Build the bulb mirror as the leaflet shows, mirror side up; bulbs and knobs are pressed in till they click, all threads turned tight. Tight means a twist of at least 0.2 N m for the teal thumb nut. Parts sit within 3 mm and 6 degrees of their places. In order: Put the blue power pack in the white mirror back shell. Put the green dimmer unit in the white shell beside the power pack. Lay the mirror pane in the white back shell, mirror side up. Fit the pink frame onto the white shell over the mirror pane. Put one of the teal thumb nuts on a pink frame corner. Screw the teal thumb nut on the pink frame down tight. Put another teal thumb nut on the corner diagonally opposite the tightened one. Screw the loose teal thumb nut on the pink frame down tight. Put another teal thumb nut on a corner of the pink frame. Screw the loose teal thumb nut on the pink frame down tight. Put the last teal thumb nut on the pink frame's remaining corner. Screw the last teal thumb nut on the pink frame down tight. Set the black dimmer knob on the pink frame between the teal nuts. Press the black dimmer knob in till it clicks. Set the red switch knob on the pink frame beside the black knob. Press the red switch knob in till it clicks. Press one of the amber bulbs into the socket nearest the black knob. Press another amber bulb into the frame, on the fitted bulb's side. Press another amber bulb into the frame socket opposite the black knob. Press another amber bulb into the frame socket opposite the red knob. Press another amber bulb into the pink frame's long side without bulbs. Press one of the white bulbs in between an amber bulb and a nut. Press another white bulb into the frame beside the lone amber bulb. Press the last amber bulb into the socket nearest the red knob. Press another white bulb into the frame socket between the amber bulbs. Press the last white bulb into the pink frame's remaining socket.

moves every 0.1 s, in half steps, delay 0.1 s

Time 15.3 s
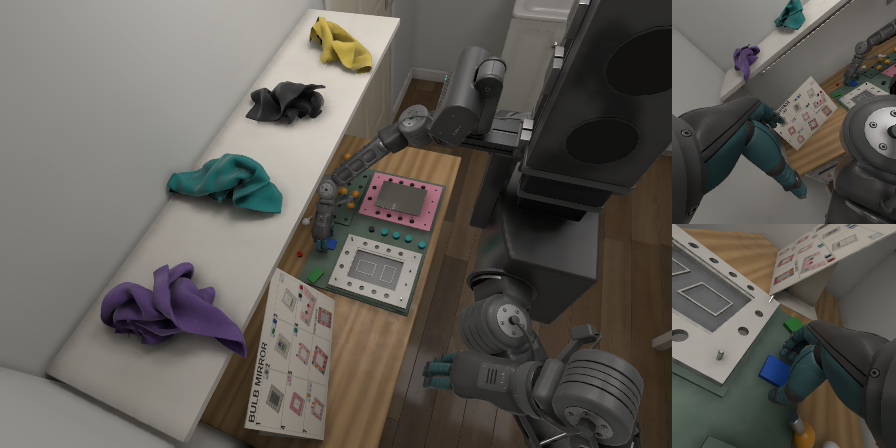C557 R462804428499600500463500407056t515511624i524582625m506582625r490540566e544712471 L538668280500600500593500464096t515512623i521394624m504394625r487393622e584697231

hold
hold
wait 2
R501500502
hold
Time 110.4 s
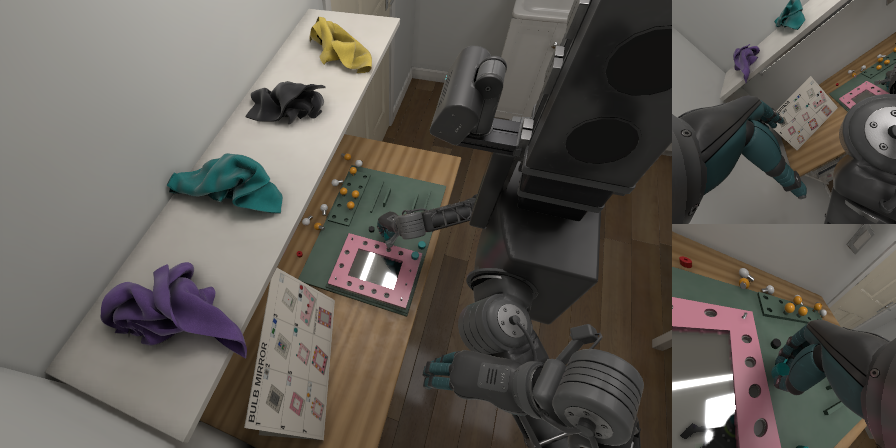C557 R516795425500600502445499584017t514531624i524562626m506565625r490541559e614762436 L538668280500600500593500464096t515512623i521394624m504394625r487393622e583697230

R450494463498432501500
R450494461498432501500r500501498e466490553
R450494461498432501500
R448492463498432501500
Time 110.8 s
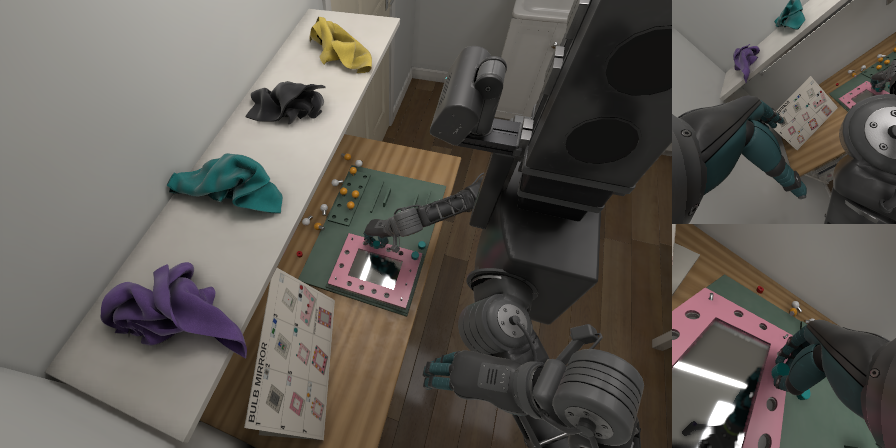C557 R505794417501600502412500547017t514531624i524562626m506564625r490542556e608761445 L538668280500600500593500464096t515512623i521394624m504394625r487393622e583697230

R450492463498432501500
R450492463498432501500
R448492463498432501500
R448494463498432501500
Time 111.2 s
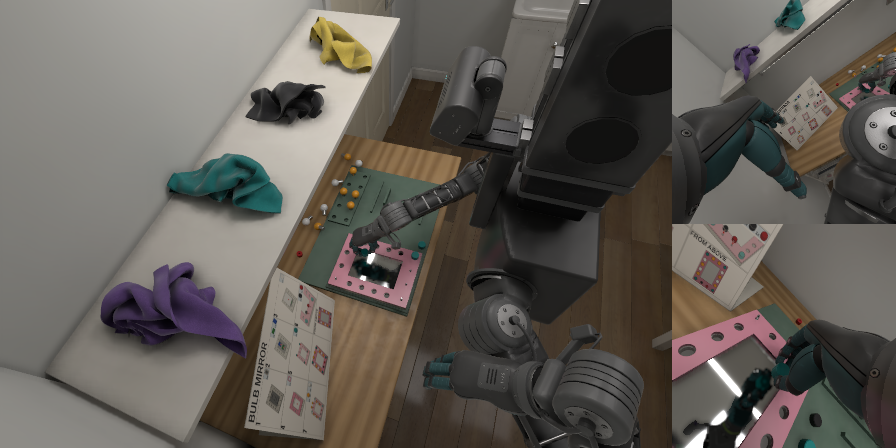C557 R495792409500600502400500500017t514531624i524562626m506564625r490542556e598758454 L538668280500600500593500464096t515512623i521394624m504394625r487393622e583697230

R448492462497432499500
R450492461497432499500
R448492462498432501500
R450492463498432501500
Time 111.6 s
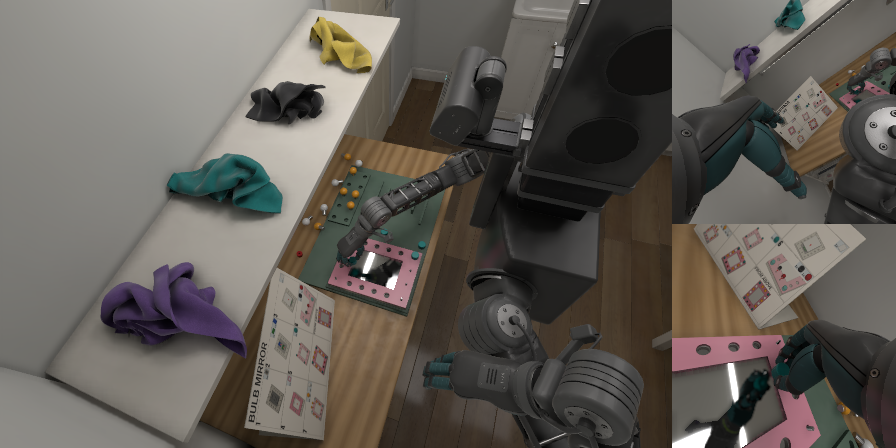C557 R484791401500600502412501452017t514531624i524562626m506564625r490542556e582753460 L538668280500600500593500464096t515512623i521394624m504394625r487393622e583697230

R448492463497432499500
R448492462497432499500
R453496464497438499500
R464512472498452501500
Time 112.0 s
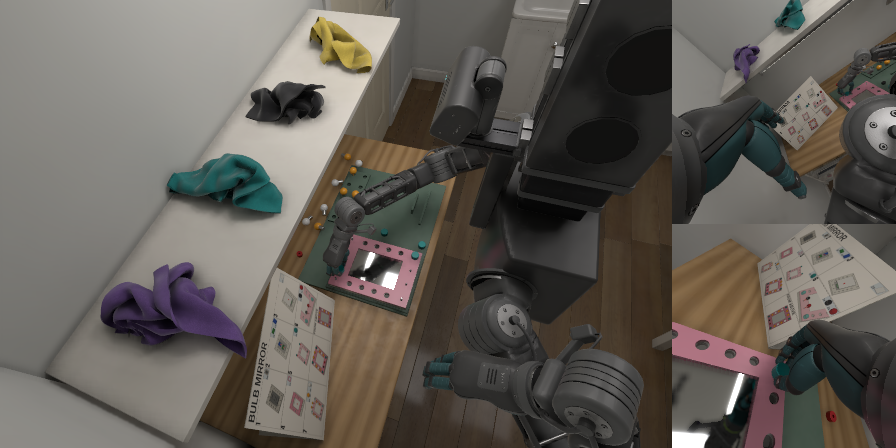C557 R474790393500600501445501416017t514531624i524562626m506564625r490542556e564745459 L538668280500600500593500464096t515512623i521394624m504394625r487393622e583697230

R477522483498468501500
R490518491500484500500t501513496i498491497r500501500
hold
hold
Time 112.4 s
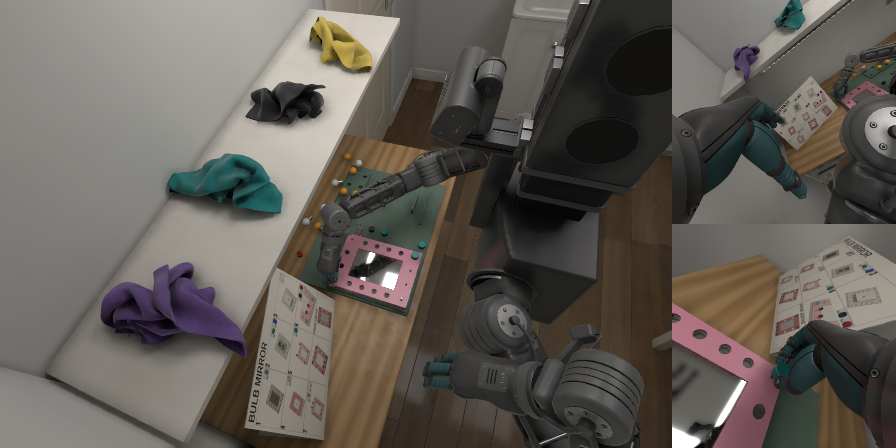C557 R469793390500600501463501407017t514531624i524562625m506564625r490543556e555742453 L538668280500600500593500464096t515512623i521394624m504394625r487393622e583697230

R501504502
R501508502
R503510501
R503510501
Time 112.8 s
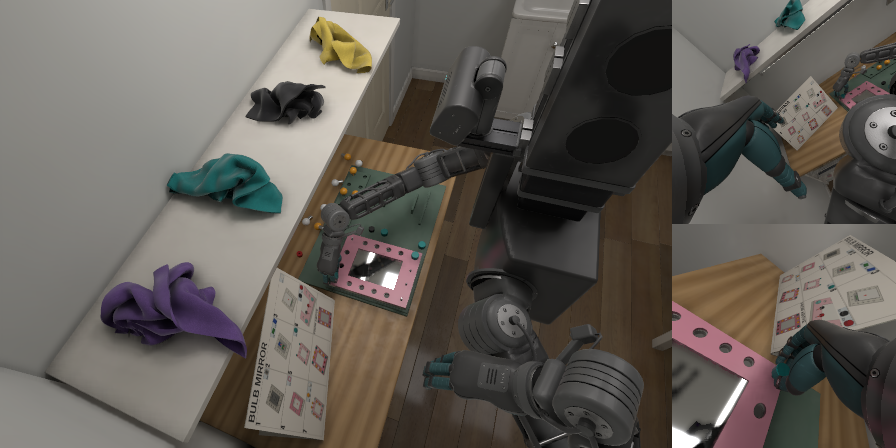C557 R469794390500600501463501407017t514531624i524562625m506564625r490543556e555742453 L538668280500600500593500464096t515512623i521394624m504394625r487393622e583697230

R501510502
R500512500
R500512500
R500510500
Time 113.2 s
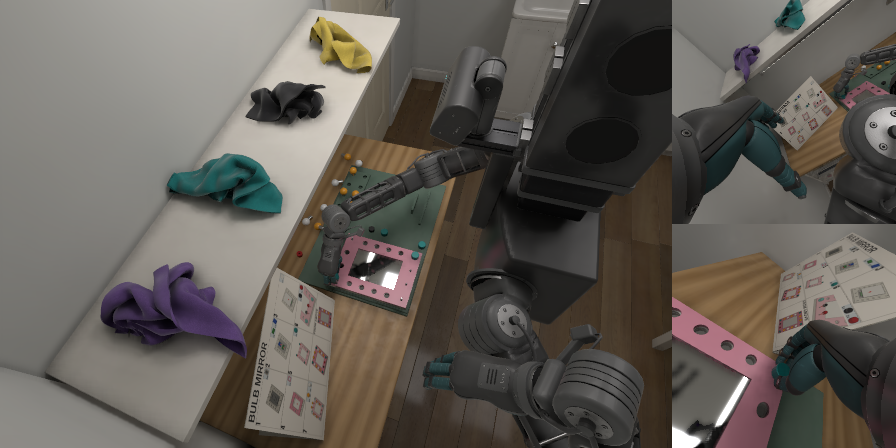C557 R470796390500600501463501407017t514531624i524562625m506564625r490543556e555743452 L538668280500600500593500464096t515512623i521394624m504394625r487393622e583697230

hold
hold
R499502503501502502500
R499502503501506502500
R499502503500518500500
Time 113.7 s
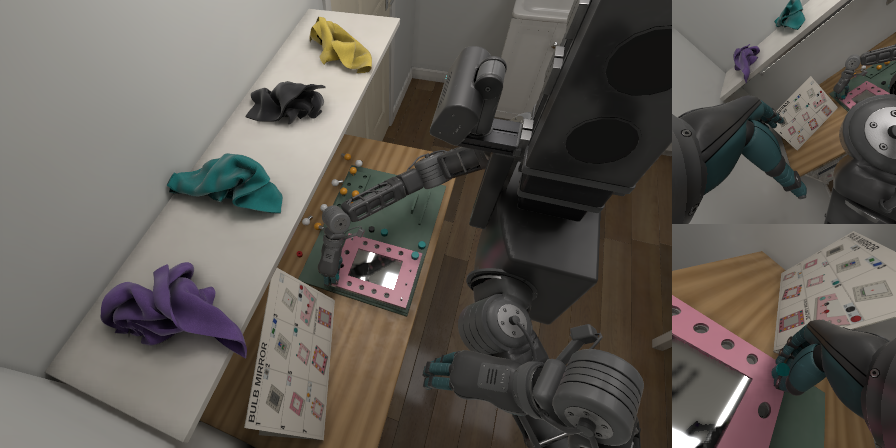C557 R470797390500600501462501407017t514531624i524562625m506564624r490543556e556743452 L538668280500600500593500464096t515512623i521394624m504394625r487393622e583697230

R499502503500536500500
R499502503500562500500t502514496m501495498
R501502502502586499500
R500502500500598500500
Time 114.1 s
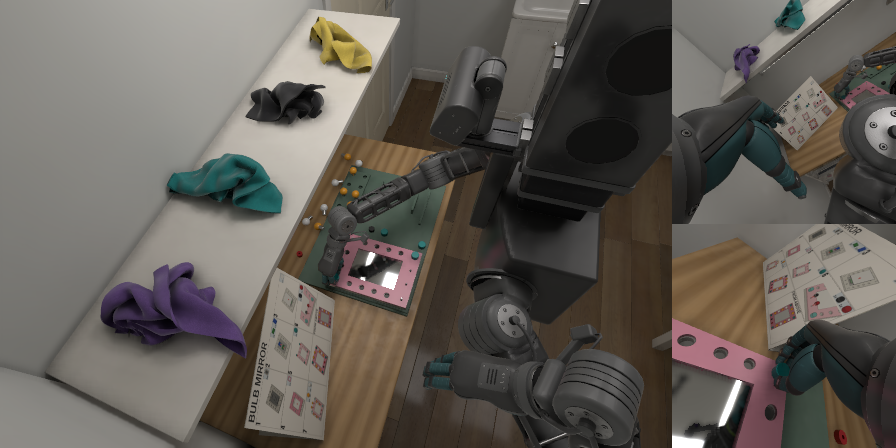C557 R470797390500600501446500416017t514531624i524562625m506564624r490543556e561746453 L538668280500600500593500464096t515512623i521394624m504394625r487393622e583697230

R500502500501600502500
R500502500501600502500
R500502500503600501500
R500502500502602499500
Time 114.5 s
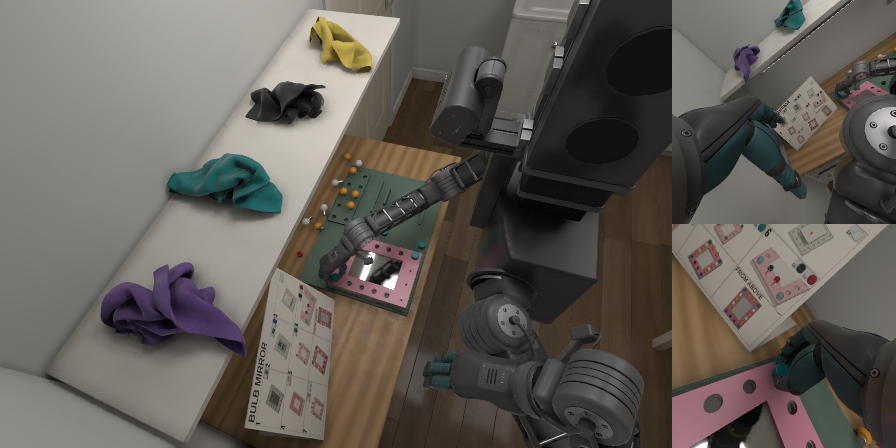C557 R470797390500600500403500478017t514530624i524562625m507564624r490543556e570755444 L538668280500600500593500464096t515512623i521394624m504394625r487393622e583697230

R501502502500602500500e498514405
R502502499502600499500e466492436
R502502499502600499500e435470466
R500502500502600499500e416456475
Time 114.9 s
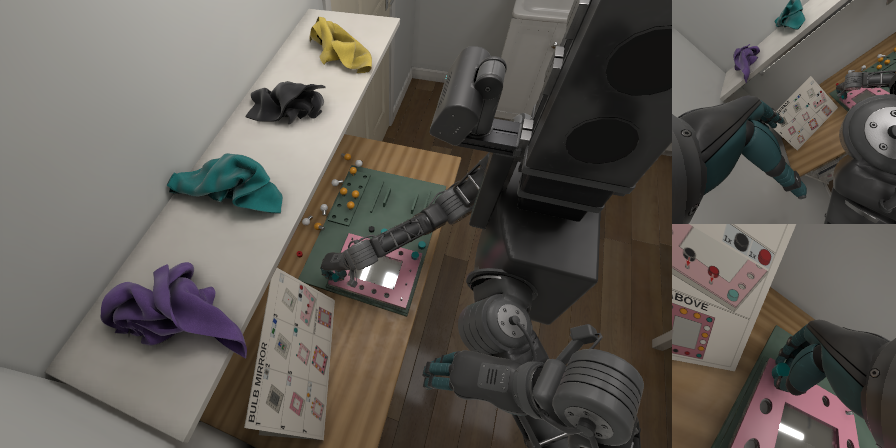C557 R470797389500600500412500548017t514531624i524562625m507565624r490543556e569758427 L538668280500600500593500464096t515512623i521394624m504394625r487393622e583697230

R500502500502600499500e412446468
R500502500502600499500e414440461
R502502499502592499500e423438458
R503502501502558499500t504514496
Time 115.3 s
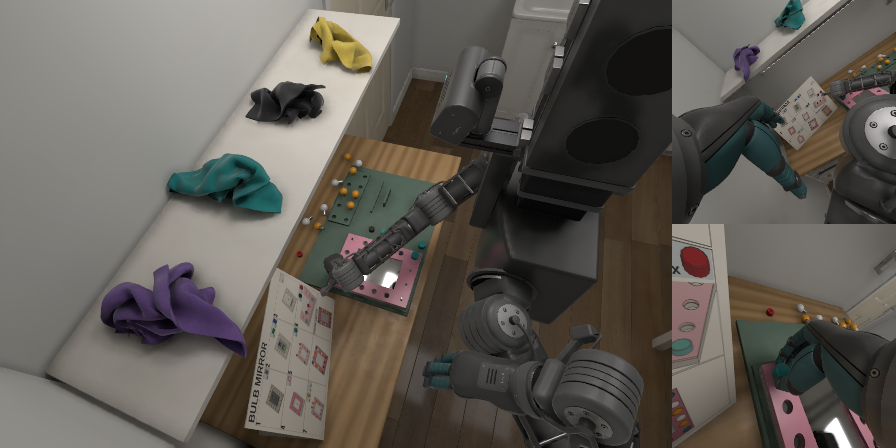C557 R469797389499600500466499594017t513531624i524561625m507564624r490543556e551747420 L538668280500600500593500464096t515512623i521394624m504394625r487393622e583697230

R503502501500522500500
hold
R500502500499500498500
hold
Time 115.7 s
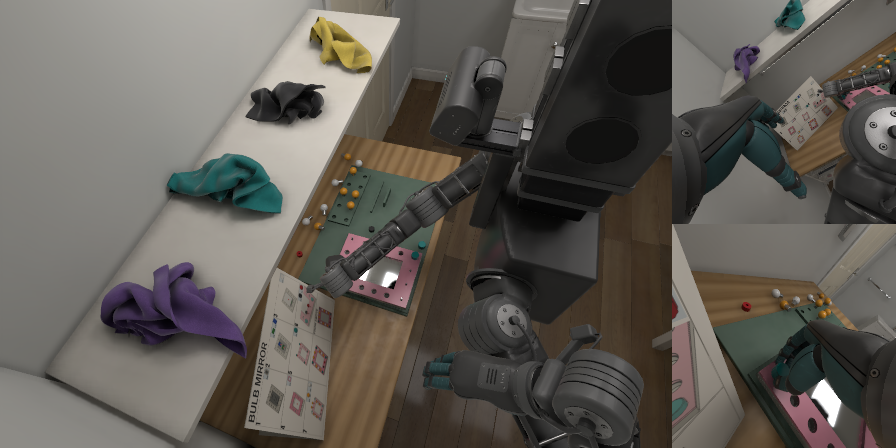C557 R470797390499600501492499600017t515530624i524562625m507564624r490543556e546742416 L538668280500600500593500464096t515512623i521394624m504394625r487393622e583697230

hold
R500502500498498501500t502511497i499494498m499496499e495496510
R500502500498494501500t501504499i499498499m500499499e494496519
R500500500500480500500t500499500i500501500m500501500e496498531
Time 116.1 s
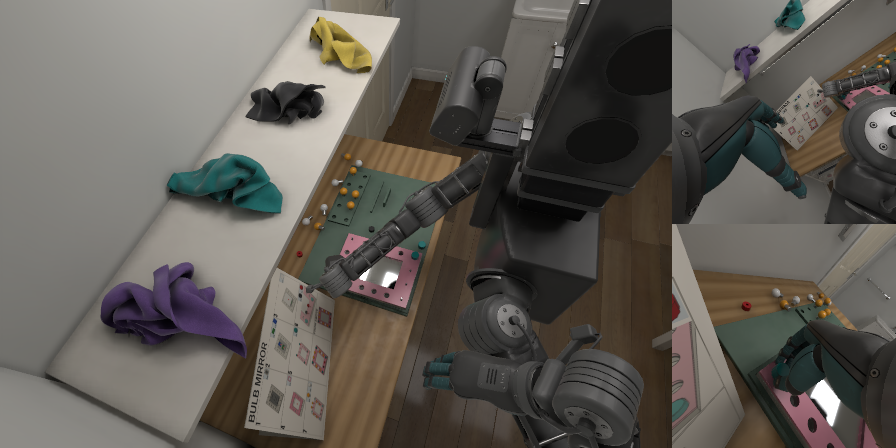C557 R469797389500600501492499600017t515531624i524562625m507564624r490543556e545741417 L538668280500600500593500464096t515512623i521394624m504394625r487393622e583697230

R500500500500464500500t500497500i500503500m501503500e497496550
R498500501500432500500t500497500i500503500m500503500e491484593
R501500502500404500500e499482620
R503502503499388498500t500498500i500503500m500500501r500499502
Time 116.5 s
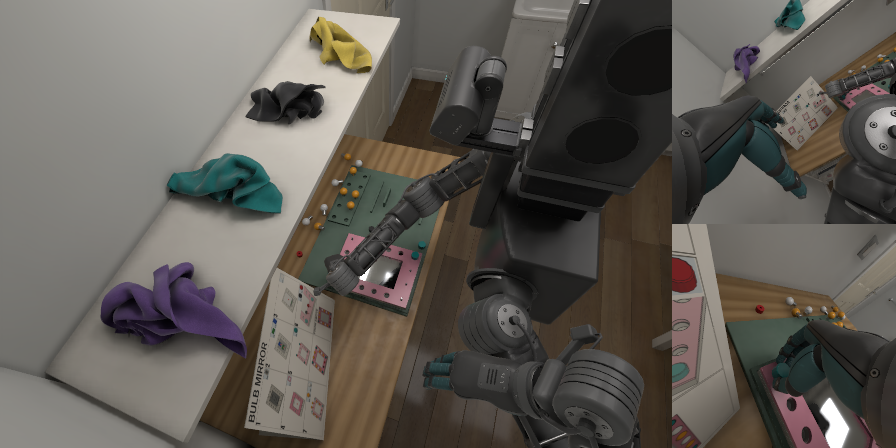C557 R469797389499600501465499594023t515527624i524565625m507567624r490543556e544740428 L538668280500600500593500464096t515512623i521394624m504394625r487393622e583697230

R504502501499386496500m500499500r500499503
R500498500497386499500m500499500r500499505
R500498500498384501500m499500500r500499505
R500498500498384501500r500499505e513450589
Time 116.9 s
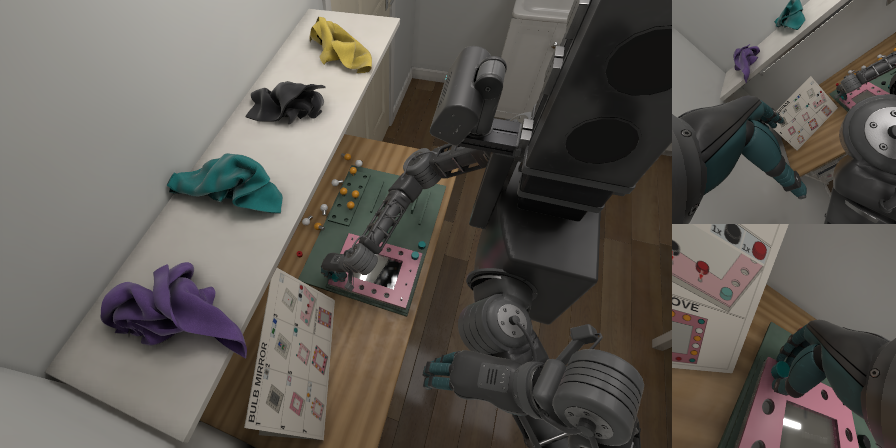C557 R470797390500600502413500549026t515526624i524567625m507567625r490542558e547736452 L538668280500600500593500464096t515512623i521394624m504394625r487393622e583697230

R498496501497388499500m500501501r500499504
R498496501497400499500r500499503
R497496499497414499500e479438531
R497496499498422501500
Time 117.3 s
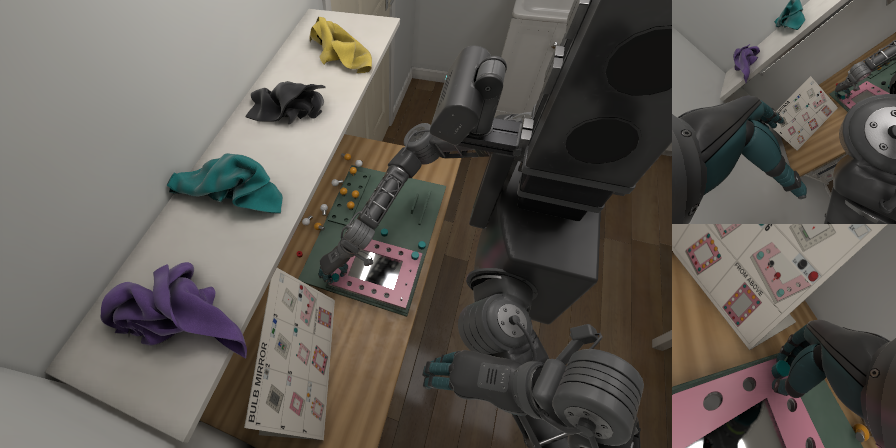C557 R470798390500600502407501462027t515526624i524568625m506568625r490541565e548725466 L538668280500600500593500464096t515512623i521394624m504394625r487393622e583697230

R496496499496430501500
R497498499497438499500
R496496499497442499500
R497496499498440501500
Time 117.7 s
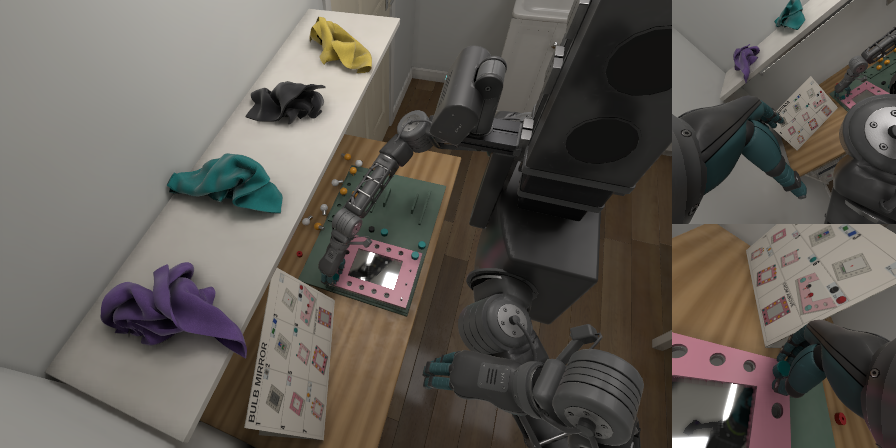C557 R470797390500600502438501422027t515526624i524568625m507568626r490540565e542715468 L538668280500600500593500464096t515512623i521394624m504394625r487393622e583697230

R499498498498434501500
R499500498500430500500r500500501e491536457
R499500496500424500500e485540440
R499502498500410500500
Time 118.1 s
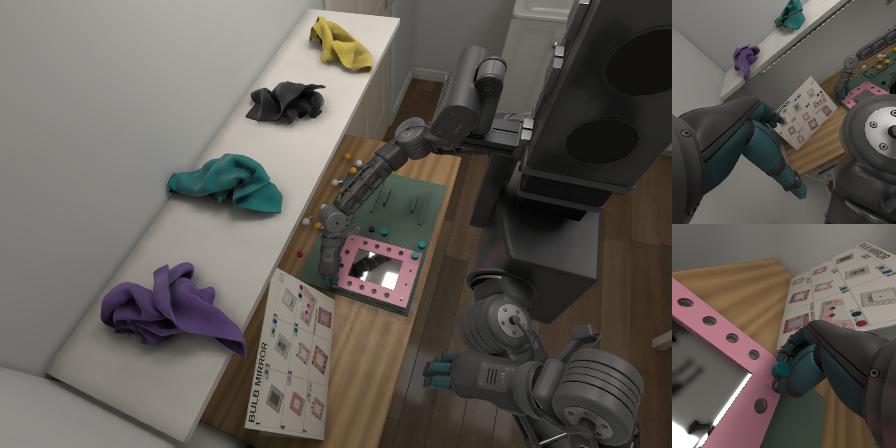C557 R469797390499600501479501402027t515526624i524568625m507568626r490540566e540718462 L538668280500600500593500464096t515512623i521394624m504394625r487393622e583697230

R499500498499398498500
R497498499500404500500
R497500499500416500500
R499500503503428501500
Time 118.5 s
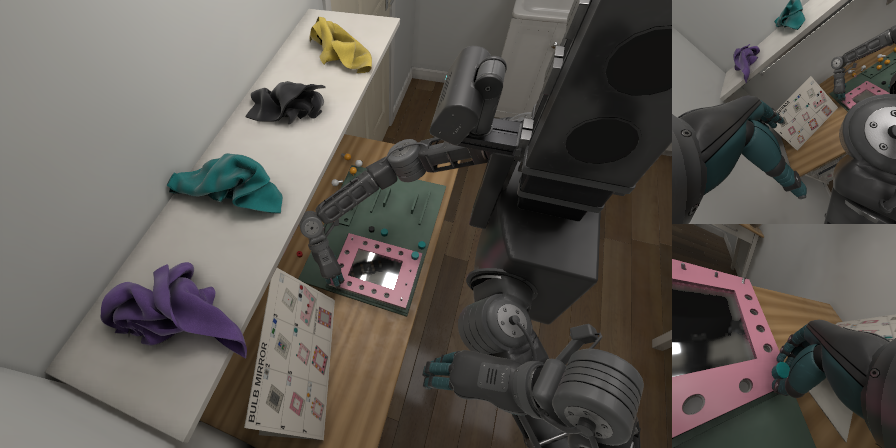C557 R469797390500600500545500411027t515526624i524568625m507568626r490540566e532720442 L538668280500600500593500464096t515512623i521394624m504394625r487393622e583697230

R500498500503452501500
hold
hold
hold
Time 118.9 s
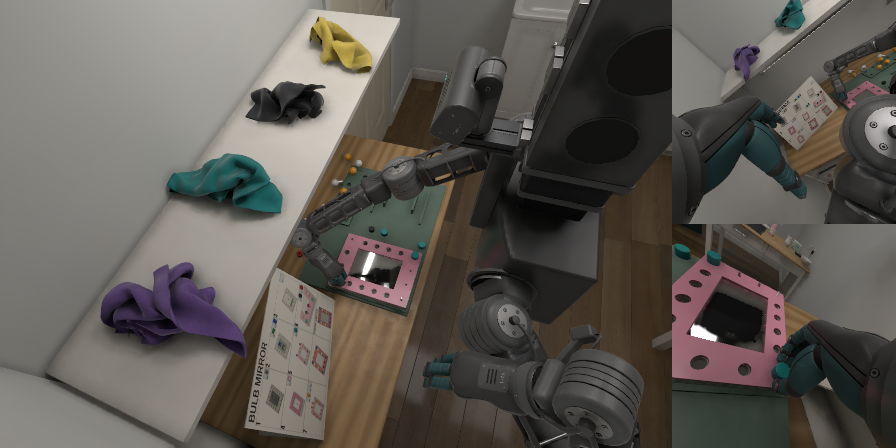C557 R470797390499600500573500432027t515526624i524568625m507568626r490540566e528717425 L538668280500600500593500464096t515512623i521394624m504394625r487393622e583697230

R497500499502502499500t500505500i499496500m500494500
R498500501502506499500
R498500501500518500500t500505500i500496500m500494499
R499500503500534500500t500501500i501500500m500498499
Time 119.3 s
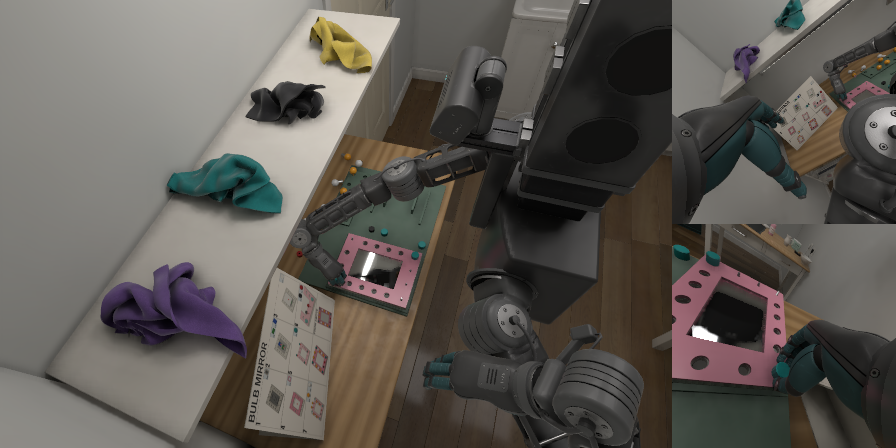C557 R469797390500600501572501430021t515529624i524565625m507564626r490540566e528717425 L538668280500600500593500464096t515512623i521394624m504394625r487393622e583697230

R501500502500562500500t501505498i500497499m499496498r500500499e527518605
R501500502501586502500t502510497i499495498m499493497r500500497
R503500503500600500500t502514496i498493498m499493497
R503500501498604501500r500500497e557514609
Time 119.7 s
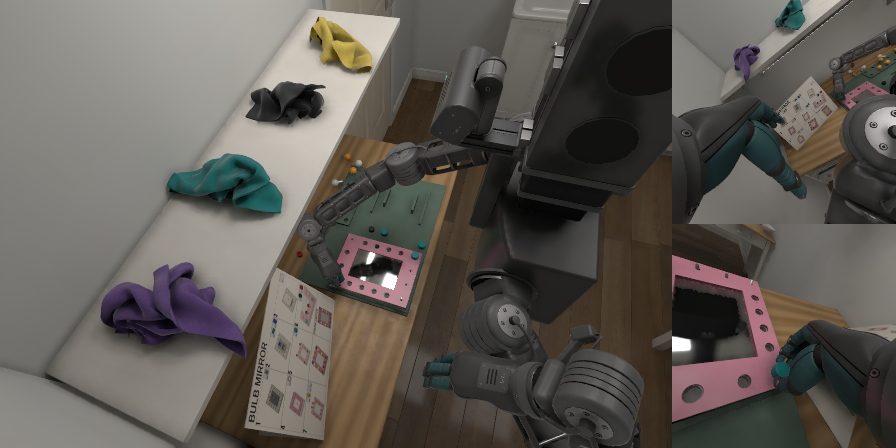C557 R469797390500600502546502411019t514530624i524565625m506563625r490540566e533721444 L538668280500600500593500464096t515512623i521394624m504394625r487393622e583697230

R501500502498596501500r500500497
R503500501498584501500i499493498r500500497
R503500501499574503500r500500497
R502500499499570503500r500501497e524496536
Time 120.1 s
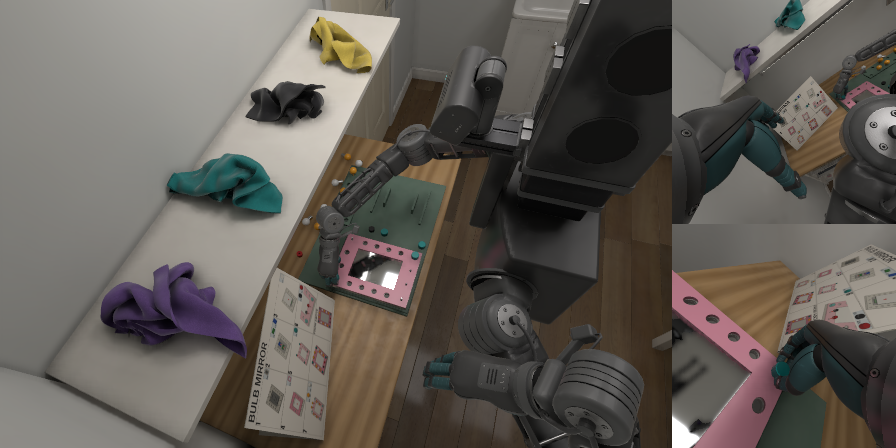C557 R469797390500600502471502404017t514531624i523564625m506562625r490540561e543722462 L538668280500600500593500464096t515512623i521394624m504394625r487393622e583697230

R502500499500568500500
R502500499500568500500r500501498
R501500497498568501500
R501500497499576503500m500494498r500501498
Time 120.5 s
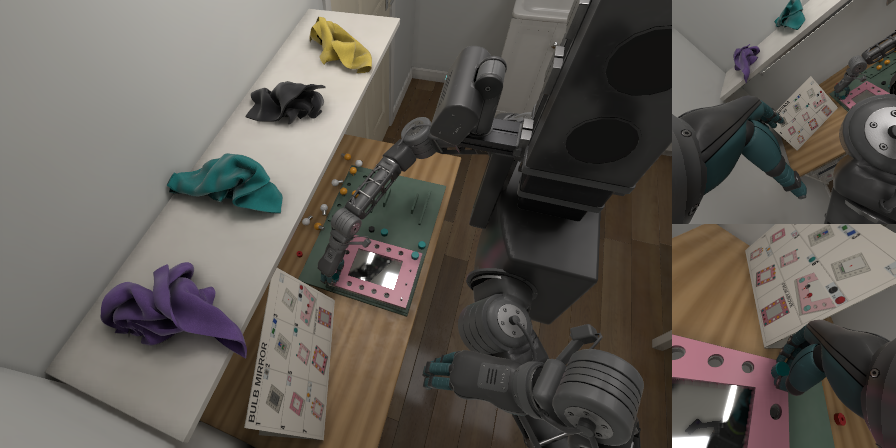C557 R469797390500600502434501425017t514531624i524564625m506562625r490541558e547722467 L538668280500600500593500464096t515512623i521394624m504394625r487393622e583697230

R501500497501586502500
R501500497501598502500
R499500498501606502500
R499500496501612502500e496554414
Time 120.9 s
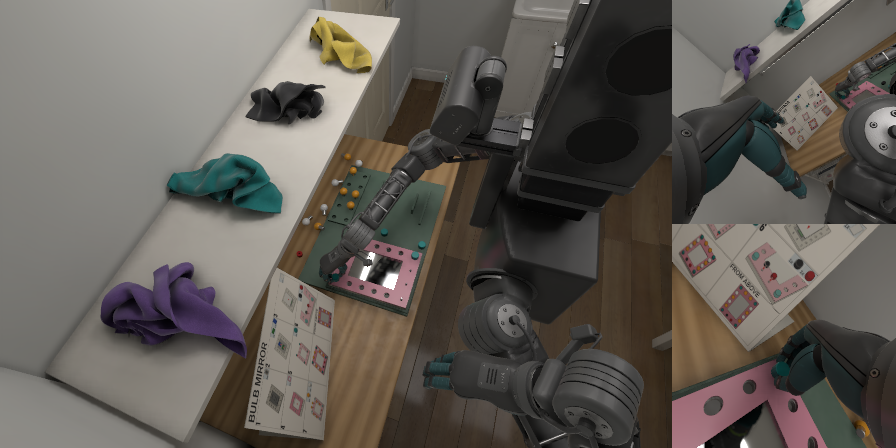C557 R470797390500600500402500483017t514531624i524564625m506562625r490542556e552733462 L538668280500600500593500464096t515512623i521394624m504394625r487393622e583697230

R499500496503616501500
R497500497503616501500e479530389
R497500499503614501500e469512386
R499500498502614499500t505513496r500501500e452480396
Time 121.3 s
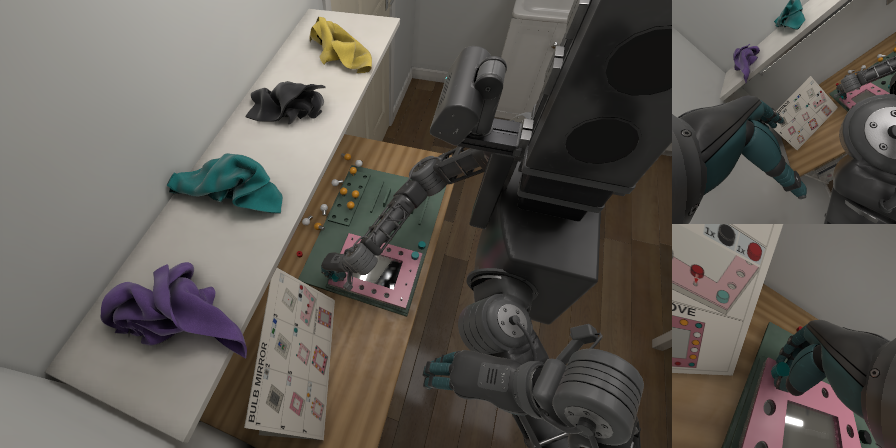C557 R470797390500600500420500560017t513531624i523563625m506562625r490542556e550743443 L538668280500600500593500464096t515512623i521394624m504394625r487393622e583697230

R499500498502614499500e436452406
R497498499503594501500e444448427
R497498499503552501500
hold
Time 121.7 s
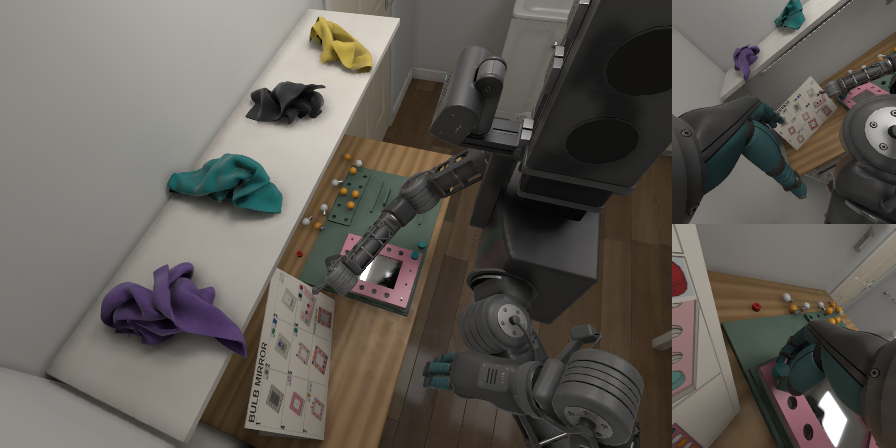C557 R470797389499600500485500599017t514531624i523563625m506562625r490543556e540736425 L538668280500600500593500464096t515512623i521394624m504394625r487393622e583697230

hold
R498498501499498498500t503511497i499495499m500496499
R498498501500494500500t501504499i500498499m500499499e493492509
R498498501500482500500t500499500i500501500m500501500
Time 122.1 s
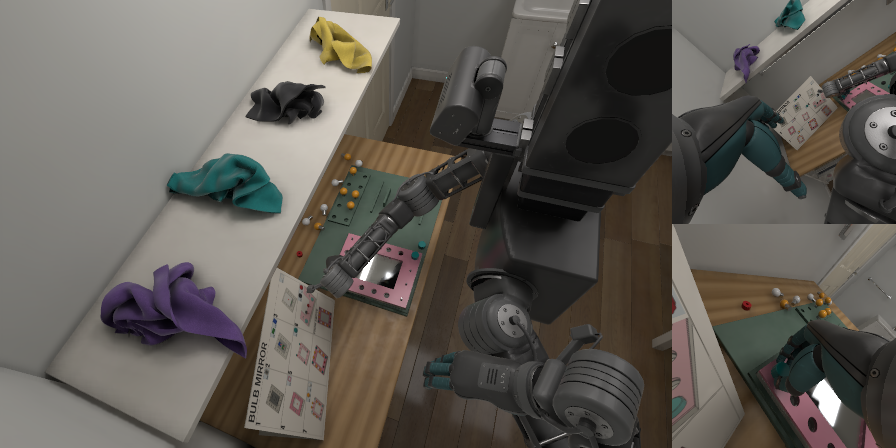C557 R470797389499600501491499600017t514531624i523564625m506562625r490543556e539735423 L538668280500600500593500464096t515512623i521394624m504394625r487393622e583697230

R498498501500464500500t500497500i500503500m500503500
R498500501499432498500
R498500501501402497500e510490598
R501500502502388499500i500499500
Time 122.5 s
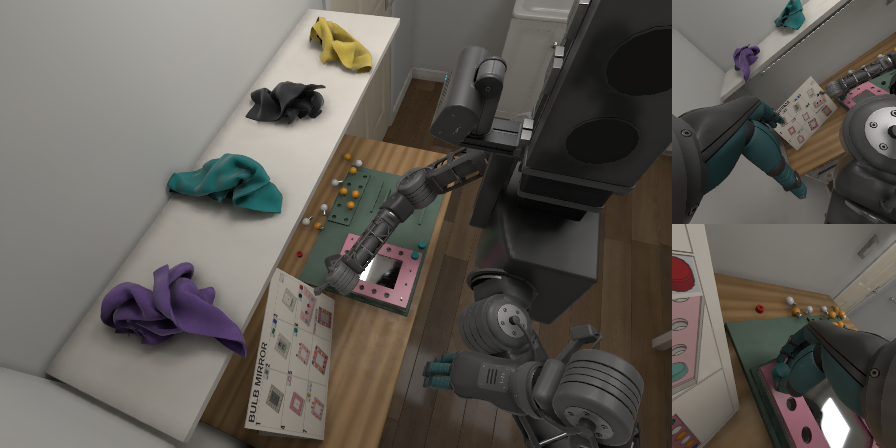C557 R469797389499600500465499594023t514528624i524567625m506565625r490543556e540735431 L538668280500600500593500464096t515512623i521394624m504394625r487393622e583697230

R503500501500386500500e515468612
R503502501499386498500
R501500502499386498500m500502500r500499502e515452595
R501500502497386499500t500499500i500501500r500498505
